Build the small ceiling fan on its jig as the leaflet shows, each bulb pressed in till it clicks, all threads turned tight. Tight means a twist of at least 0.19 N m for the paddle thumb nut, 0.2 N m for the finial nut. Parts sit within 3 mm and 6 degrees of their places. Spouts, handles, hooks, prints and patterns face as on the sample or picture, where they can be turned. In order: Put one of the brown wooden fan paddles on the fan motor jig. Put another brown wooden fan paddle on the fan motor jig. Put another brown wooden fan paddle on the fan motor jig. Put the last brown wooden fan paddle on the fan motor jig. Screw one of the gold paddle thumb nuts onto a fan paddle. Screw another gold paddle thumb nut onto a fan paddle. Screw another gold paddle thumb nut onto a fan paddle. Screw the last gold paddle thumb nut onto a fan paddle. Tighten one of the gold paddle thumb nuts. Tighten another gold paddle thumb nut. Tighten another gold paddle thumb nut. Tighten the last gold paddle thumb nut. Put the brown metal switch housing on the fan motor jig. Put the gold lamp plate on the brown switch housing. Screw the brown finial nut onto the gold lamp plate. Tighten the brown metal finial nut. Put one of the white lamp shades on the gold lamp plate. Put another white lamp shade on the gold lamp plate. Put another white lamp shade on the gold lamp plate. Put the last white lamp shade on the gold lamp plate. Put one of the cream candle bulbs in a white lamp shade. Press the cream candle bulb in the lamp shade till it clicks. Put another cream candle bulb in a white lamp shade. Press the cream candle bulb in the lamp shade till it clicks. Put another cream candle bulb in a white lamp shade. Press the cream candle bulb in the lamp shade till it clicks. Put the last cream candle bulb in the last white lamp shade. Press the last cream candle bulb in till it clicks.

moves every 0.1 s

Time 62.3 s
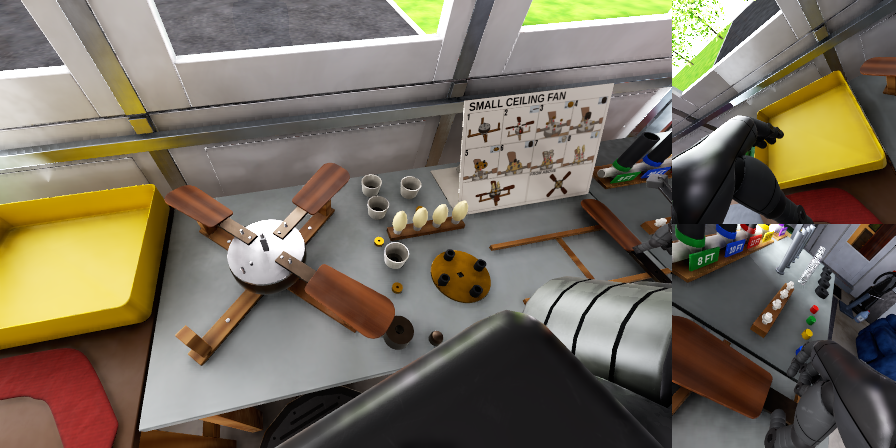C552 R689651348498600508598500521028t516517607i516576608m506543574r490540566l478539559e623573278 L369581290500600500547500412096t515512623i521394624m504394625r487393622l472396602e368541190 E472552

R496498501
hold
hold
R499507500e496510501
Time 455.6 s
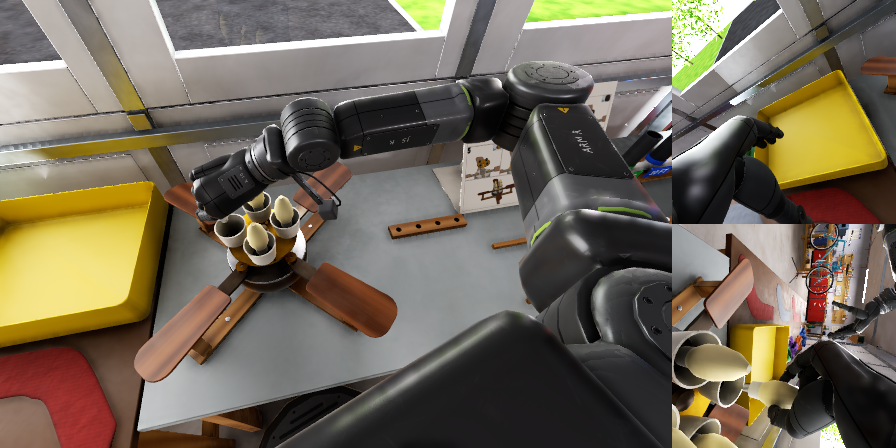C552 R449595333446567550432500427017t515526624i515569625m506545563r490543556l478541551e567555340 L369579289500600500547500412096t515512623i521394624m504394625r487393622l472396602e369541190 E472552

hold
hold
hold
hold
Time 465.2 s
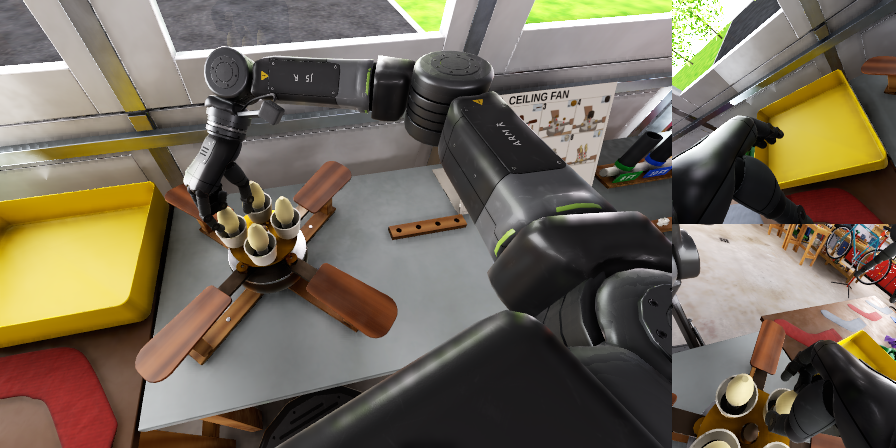C552 R455601331515598485432499427027t515518624i515575625m506544576r490540566l478539560e537553342 L369580289500600500547500412096t515512623i521394624m504394625r487393622l472396602e370542190 E472552

hold
hold
R503484500t500494500i500505500
R507469499t500489500i500511500
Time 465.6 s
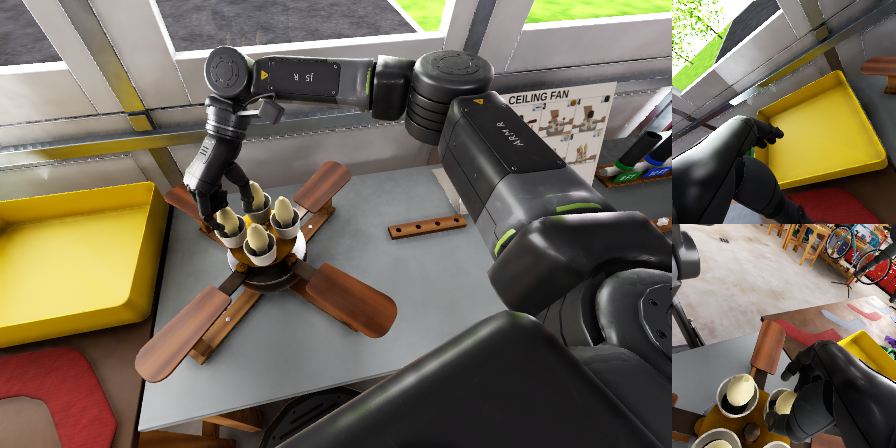C552 R455600331515598484432499427027t515518624i515576625m506543574r490540566l478539560e537552342 L369580289500600500547500412096t515512623i521394624m504394625r487393622l472396602e369542190 E472552

R524459495501500502500t500484500i500516500
R543462491503500503500t500482500i500517500
R558467489504500504500t500482499i500517499
R563472488504500504500t500485498i500514498
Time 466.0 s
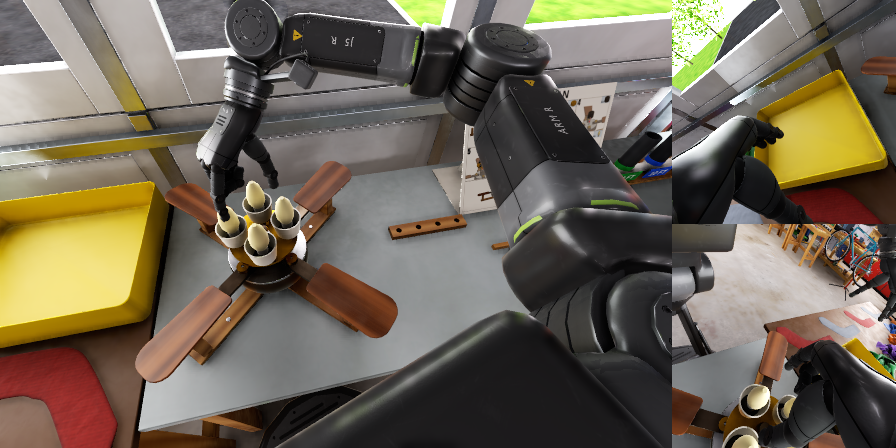C552 R468585329511599488432499427059t515497624i515598626m506543574r490540566l478539560e553545343 L370580289500600500547500412096t515512623i521394624m504394625r487393622l472396602e370542190 E472552

R565476487505500505500
R564479487505500505500
R564480487505500504500
R562481487504500504500
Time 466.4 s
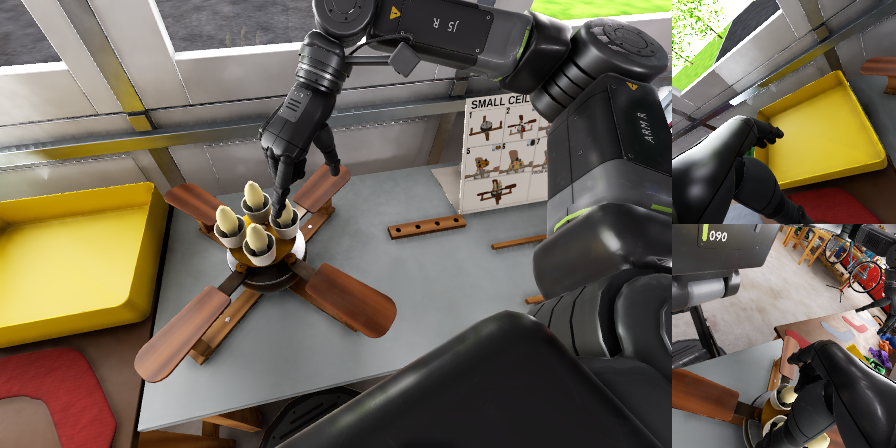C552 R492577325505600495432500427072t515488623i515606624m506543574r490540566l478539560e579543336 L369580289500600500547500412096t515512623i521394624m504394625r487393622l472396602e369542190 E472552

R555483488504500504500
R547486490503500503500
R536489493
R526492496500499500500
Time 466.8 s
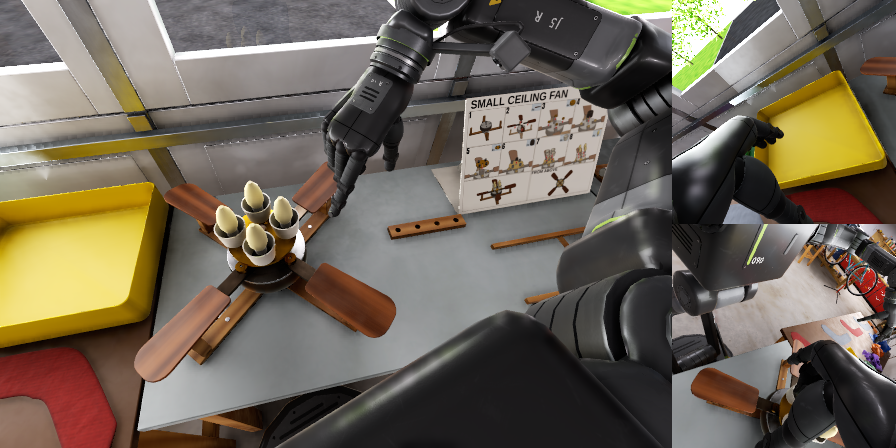C552 R511571321500600500432500427072t515488623i515606624m506543574r490540566l478539560e596544326 L369580289500600500547500412096t515512623i521394624m504394625r487393622l472396602e369542190 E472552

R514495498
hold
hold
hold
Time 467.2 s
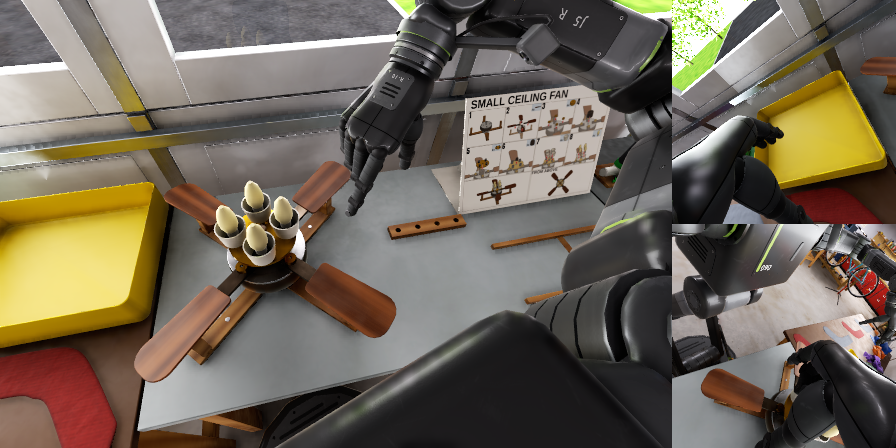C552 R514570320500600500432500426072t515488623i515606624m506543574r490540566l478539560e599544324 L369580289500600500547500412096t515512623i521394624m504394625r487393622l472396602e369542190 E472552

hold
hold
R500500500
R499500500
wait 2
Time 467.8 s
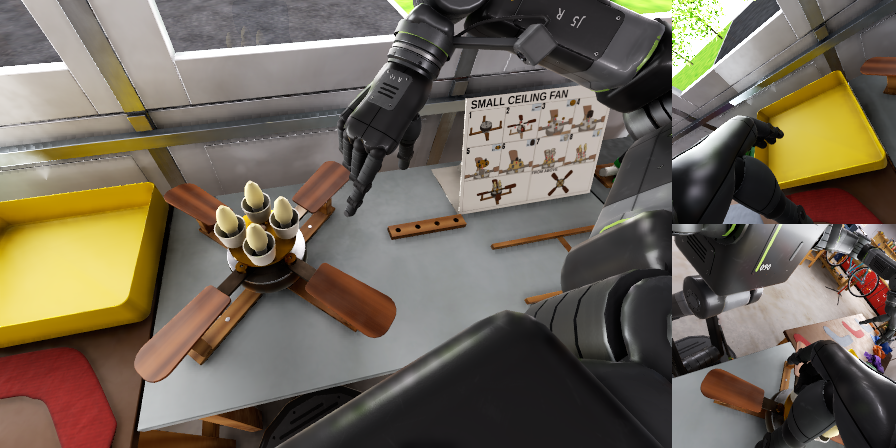C552 R514570320500600500432500426072t515488623i515606624m506543574r490540566l478539560e599544324 L369580289500600500547500412096t515512623i521394624m504394625r487393622l472396602e369542190 E472552

hold
hold
hold
hold
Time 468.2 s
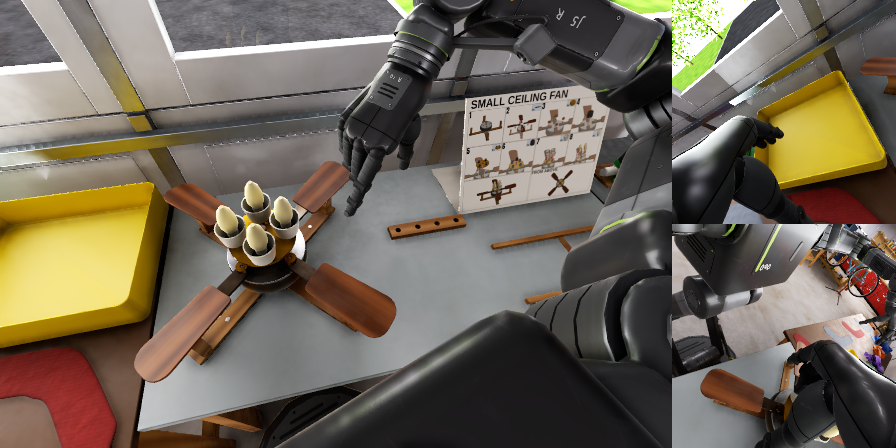C552 R514570320500600499432500426072t515488623i515606624m506543574r490540566l478539560e599544324 L369580289500600500547500412096t515512623i521394624m504394625r487393622l472396602e369542190 E472552

hold
hold
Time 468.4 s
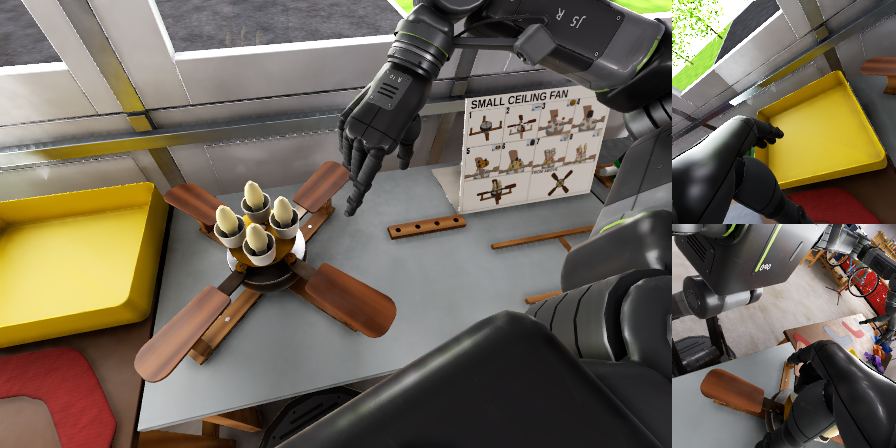C552 R514570320500600499432500426072t515488623i515606624m506543574r490540566l478539560e599544324 L369580289500600500547500412096t515512623i521394624m504394625r487393622l472396602e369542190 E472552

hold
hold
hold
hold
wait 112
done
